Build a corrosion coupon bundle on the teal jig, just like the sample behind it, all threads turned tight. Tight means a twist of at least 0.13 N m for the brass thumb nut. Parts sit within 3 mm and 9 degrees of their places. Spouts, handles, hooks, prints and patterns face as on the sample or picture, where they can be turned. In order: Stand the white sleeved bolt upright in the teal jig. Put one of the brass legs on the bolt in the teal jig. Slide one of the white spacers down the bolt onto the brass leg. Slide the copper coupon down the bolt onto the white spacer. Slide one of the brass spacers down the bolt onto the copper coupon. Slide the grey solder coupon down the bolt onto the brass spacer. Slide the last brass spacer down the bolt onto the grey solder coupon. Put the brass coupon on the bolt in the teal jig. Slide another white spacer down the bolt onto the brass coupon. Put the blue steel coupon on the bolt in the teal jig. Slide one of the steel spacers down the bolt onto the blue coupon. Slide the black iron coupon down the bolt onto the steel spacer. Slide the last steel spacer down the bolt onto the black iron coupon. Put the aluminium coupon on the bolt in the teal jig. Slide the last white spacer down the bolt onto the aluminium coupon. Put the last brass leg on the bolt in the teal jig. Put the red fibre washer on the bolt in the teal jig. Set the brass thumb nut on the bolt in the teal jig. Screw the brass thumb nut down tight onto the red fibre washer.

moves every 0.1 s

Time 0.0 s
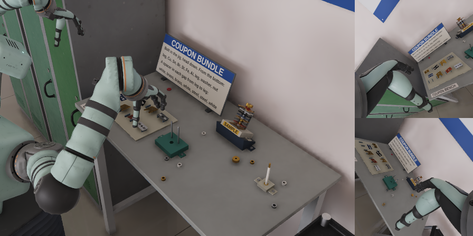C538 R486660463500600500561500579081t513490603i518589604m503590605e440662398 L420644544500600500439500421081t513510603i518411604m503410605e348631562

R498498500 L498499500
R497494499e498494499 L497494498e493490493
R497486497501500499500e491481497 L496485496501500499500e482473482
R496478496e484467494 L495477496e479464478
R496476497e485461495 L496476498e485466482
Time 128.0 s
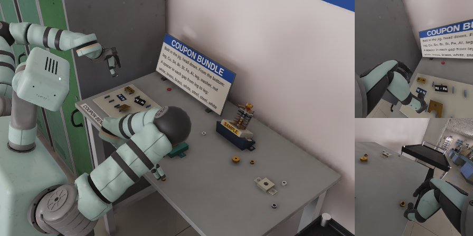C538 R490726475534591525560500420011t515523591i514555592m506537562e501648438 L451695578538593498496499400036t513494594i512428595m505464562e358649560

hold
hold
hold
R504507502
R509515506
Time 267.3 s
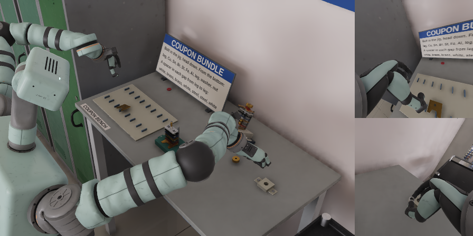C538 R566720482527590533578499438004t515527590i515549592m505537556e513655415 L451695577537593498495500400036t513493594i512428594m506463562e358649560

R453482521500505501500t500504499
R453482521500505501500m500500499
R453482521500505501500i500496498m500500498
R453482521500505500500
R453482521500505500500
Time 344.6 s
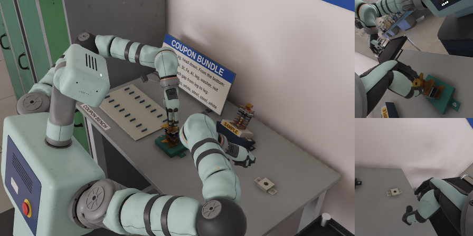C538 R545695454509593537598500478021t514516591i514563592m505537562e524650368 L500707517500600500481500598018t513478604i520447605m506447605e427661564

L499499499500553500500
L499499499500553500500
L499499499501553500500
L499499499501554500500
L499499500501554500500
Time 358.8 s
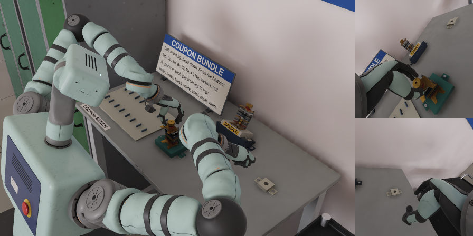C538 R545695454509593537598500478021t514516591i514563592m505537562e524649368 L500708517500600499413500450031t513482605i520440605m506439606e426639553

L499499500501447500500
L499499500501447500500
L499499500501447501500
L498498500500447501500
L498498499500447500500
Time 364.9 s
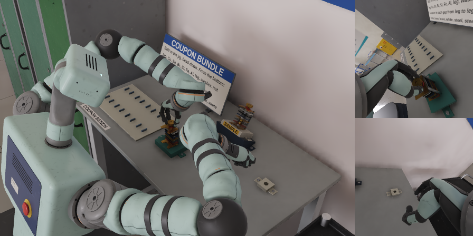C538 R545695453508593537598500478021t514516591i514563592m505537562e524649368 L500708517499600500564500423017t513476604i520446605m505446605e452640528

L498498501500553499500
L498498500500552500500
L499498500500552500500
L499498500499553500500t499486496m500506498
L498498500499551499500
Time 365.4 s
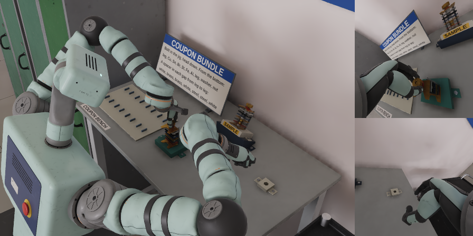C538 R545695454508593537598500478021t514516591i514563592m505537562e524649368 L500708517499600500468500405017t513476604i520446605m505446605e440634538

L498498501500543499500
L499498501500533500500
L499498500500518500500
hold
L499498500499500500500
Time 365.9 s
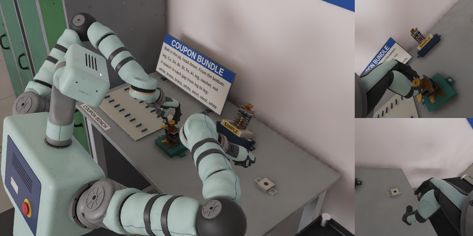C538 R545695454508593537598500478021t514516591i514563592m505537562e524649368 L500708517500600501426500433017t512476604i520446605m505446605e431636548

hold
hold
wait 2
Lt501493498i499504499m500503499
Lt501500500i500501500m500501500
Lt500501500i500499500m500499500
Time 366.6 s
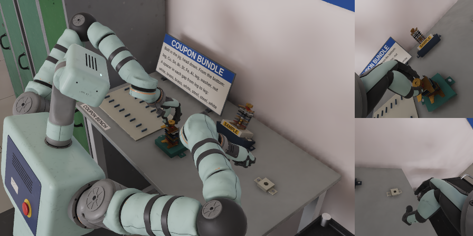C538 R545695454508593537598500478021t514516591i514563592m505537562e524649368 L500708517500600500426500433019t512477605i520446606m505446606e430636548

Lt500501500i500498500m500498500
Lt499501500i500497500m500497500
Lt500502500i500497500m500497500
Lt500505500i500495500m500495500
hold
Lt501503500
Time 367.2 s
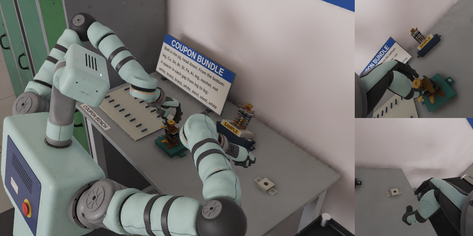C538 R545695454508593537598500478021t514516591i514563592m505537562e524649368 L500708517500600500426500433029t512482605i520440606m505440606e430636548

Lt501501500
hold
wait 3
L499499500500487500500
L499499500500472500500
L499498499500459500500
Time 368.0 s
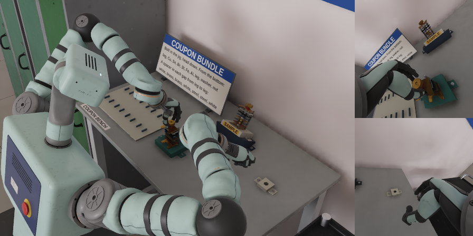C538 R545695454509593537598500478021t514516591i514563592m505537562e524649368 L500708517500600499448499415031t513483605i520439606m505439606e434635544

L499498499500451500500
L499499500501448500500
L498499500501447500500
L498498500500447500500
L498499500500448500500
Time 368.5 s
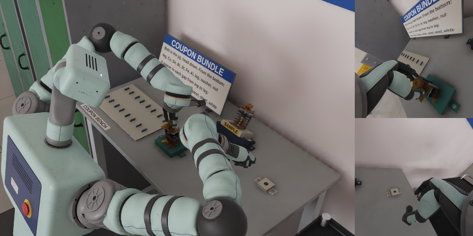C538 R545695454509593537598500478021t514516591i514563592m505537562e524649368 L500708517500600499544499410031t513483605i520439606m505439606e449636530

L499499500500448500500e520520492
L499499500500448500500
L498499500500447500500
L498499501500448500500
L498499501500448500500
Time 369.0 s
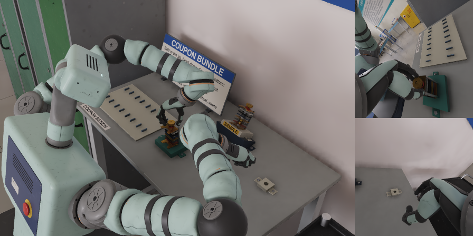C538 R545695454508593537598500478021t514516591i514563592m505537562e524650368 L500708517501600500599499490031t513483605i520439606m505439606e455647530

L498499501500448500500
L498499500500448500500
L498499500500447500500
L498499501500447500500
L498499501500447500500
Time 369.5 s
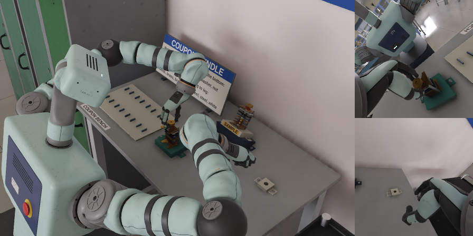C538 R545695454508593537598500478021t514516591i514563592m505537562e524650368 L500708517500600501562500578031t513483605i520439606m505439606e449659548

L498499500499447499500
L498499499499447499500
L498498499500446499500
L498498500500446499500
L498498500500447499500
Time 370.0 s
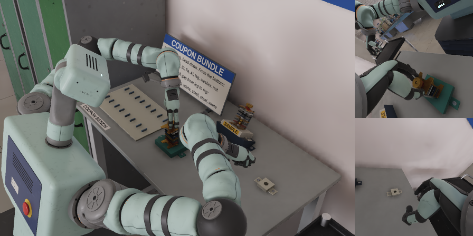C538 R545695454508593537598500478021t514516591i514563592m505537562e524650368 L500708518499600501466499594031t513483605i520439606m505439606e429664564

L499499499500449499500
L499498498499456499500
L499498498499466499500
L499498499500481499500
hold
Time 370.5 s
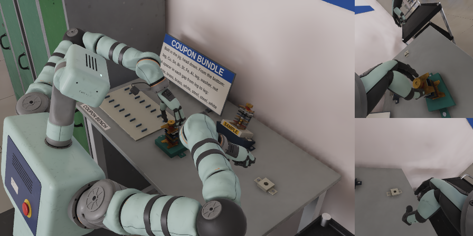C538 R545695454508593537598500478021t514516591i514563592m505537562e524650368 L500708517500600500418500557031t513483605i520439606m505439606e418658567

hold
hold
Lt500494500i500507500m501506500
L498499499
Li500507500m500506500
L499499500500499500500t500495500i500507500m500506500
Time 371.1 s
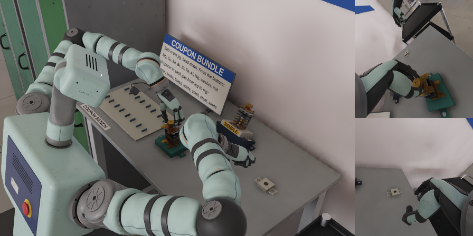C538 R545695454508593537598500478021t514516591i514563592m505537562e524650368 L500708517500600500418500557021t513478605i520445606m506444606e418658567

Lt500500499i500502500m500502500
Lt500494499i499504499m500503499
Lt501489497i498505498m500504498
Lt501485496i498507497m499506497
hold
Lt501485496i499508498m500507497
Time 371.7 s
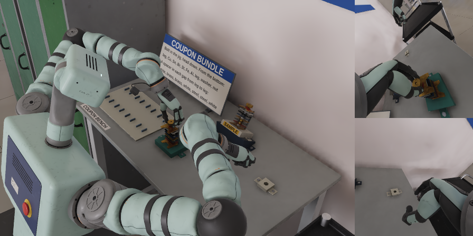C538 R545695454508593537598500478021t514516591i514563592m505537562e524650368 L500708517500600500418500557018t513477604i520447605m505446605e418658567

hold
hold
L499499499500514500500
L499499500500529500500
L499499500500540500500
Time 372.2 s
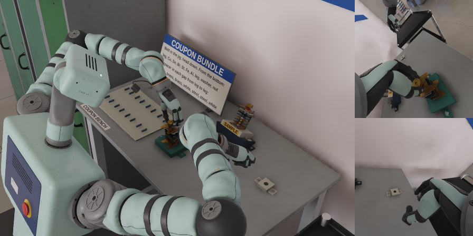C538 R545695454509593537598500478021t514516591i514563592m505537562e524650368 L500708517500600500431500573018t513477604i520447606m506447605e420661567

L499499500500548500500
L499499500500552500500
L499499499500553500500
L499499499500554500500
L499499499500553500500
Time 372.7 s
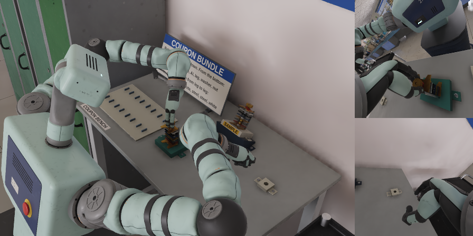C538 R545695454509593537598500478021t514516591i514563592m505537562e524650368 L500708517500600499520501598018t513477604i520447606m506447605e438665559

L499499500501553499500
L499499500501553499500
L498499500501553500500
L498499500502553500500
L499498500502553499500
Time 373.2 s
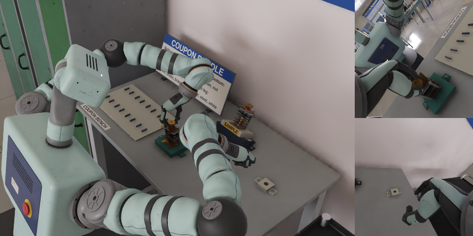C538 R545695454509593537598500478021t514516591i514563592m505537562e524650368 L500708517500600499593501536018t513477604i520447606m506447605e454655540

L498498500501553499500
L498499501501553499500
L498499502502553499500
L498498502502554499500
L499498502501554499500
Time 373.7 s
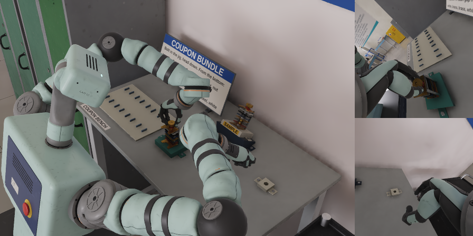C538 R545695453508593537598500478021t514516591i514563592m505537562e524650368 L500708517500600499580500440018t513477604i520447606m506447605e454643529

L499498501501553499500
L498498500501552499500
L498498500500552500500
L499498501500552500500
L499498501500552500500
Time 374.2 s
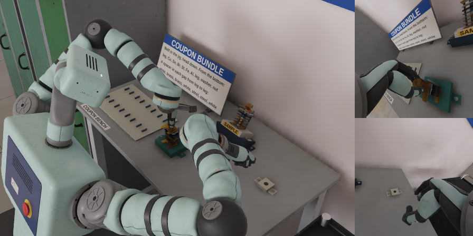C538 R545695454508593537598500478021t514516591i514563592m505537562e524650368 L500708517500600500492500400018t513477604i520447606m506447605e443635535

L498498500500550500500
L498498500499543499500
L499498500499533499500
L499498500500518500500
hold
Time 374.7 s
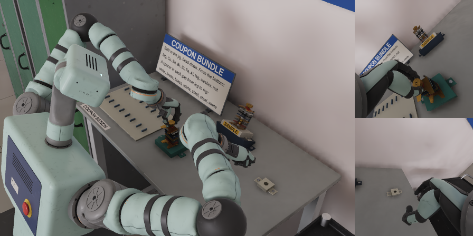C538 R545695454508593537598500478021t514516591i514563592m505537562e524650368 L500708517500600500430500429018t513477604i520447606m506446605e432636547

hold
Lt500489497i499506498m499505498
Lt500496499i500502499m500502499
Lt500501500i500499500m500499500
Lt500501500i500499500
Lt500502500i500498500m500498500
Lt500502500i500497500m500498500
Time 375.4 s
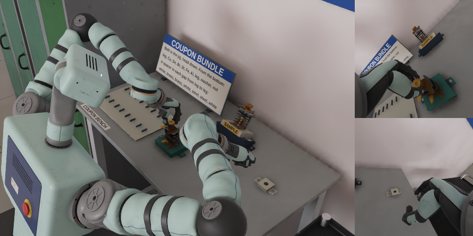C538 R545695454508593537598500478021t514516591i514563592m505537562e524650368 L500708517500600500430500429022t513479605i520445606m506445605e432636547

Lt500505500i500493500m500494500
Lt500504500
Lt500502500
hold
hold
hold
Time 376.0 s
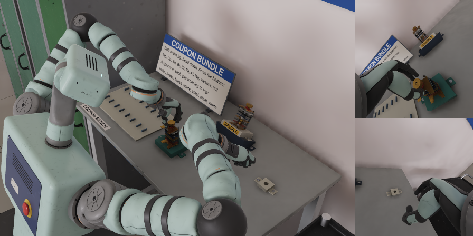C538 R545695454508593537598500478021t514516591i514563592m505537562e524650368 L500708517500600500430500429032t513483605i520439606m506439606e432636547

L499499500500487500500
L499499500500472500500
L499498500500460500500
L499498500500452500500
L499499500500448500500
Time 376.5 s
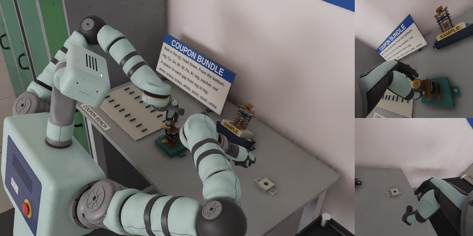C538 R545695453509593537598500478021t514516591i514563592m505537562e524650368 L500708517500600499479499402032t513483605i520439606m506439606e441635537

L499499500501448500500
L498499500501448500500
L498499500500448500500e521517488
L498499500500448500500
L498499500500448500500
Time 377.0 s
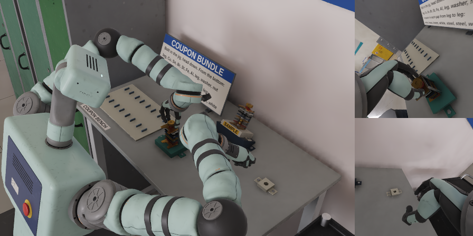C538 R545695454508593537598500478021t514516591i514563592m505537562e524650368 L500708517500600500572500430032t513483605i520438606m506439606e453641528

L499499500500448500500
L499499500500448500500
L498499500500449500500
L497499501500449500500
L498499501500448500500
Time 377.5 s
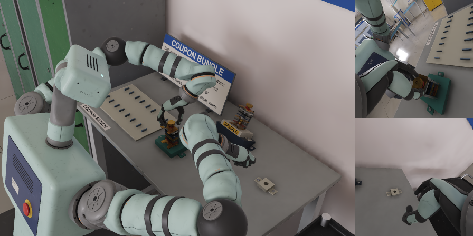C538 R545695453508593537598500478021t514516591i514563592m505537562e524650368 L500708517500600500598500522032t513483605i520438606m506439606e455652537

L498499501500448500500
L498499501500448500500
L498499500500447499500
L498499500500447499500e467521536
L498499500500448499500
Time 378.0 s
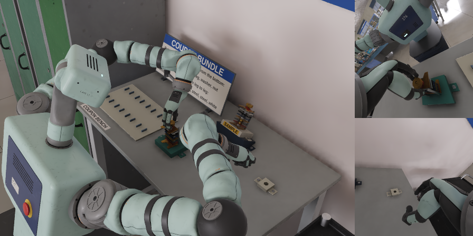C538 R545695454508593537598500478021t514516591i514563592m505537562e524650368 L500708517500600501534499594032t513483605i520438606m506439606e441664557

L498498500499448499500
L498498499499447499500
L499499499500447499500
L499498499500449499500
L499498499500457499500
